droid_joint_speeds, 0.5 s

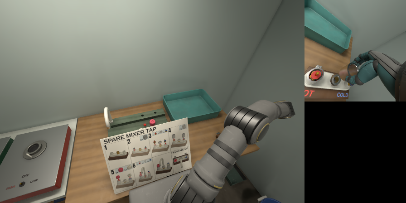R joints 60 45 -21 69 55 53 -76, 304 -516 190, 0 1 -100, 90 -43 0, 37, tips 13 15 105, 20 64 105, 6 64 105. Torso joints 581. Base. Camera 18 133 759, 70 -22 -68, -30 -95 0

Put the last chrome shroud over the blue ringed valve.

[0.11, 0.47, -0.07, -0.59, -0.02, -0.06, 0.44, 0.73, 0.000, 0.000, 0.000, 0.000, 0.000, 0.000, 0.000, 0.000, 0.000, 0.000, 0.000, 0.000, 0.000]
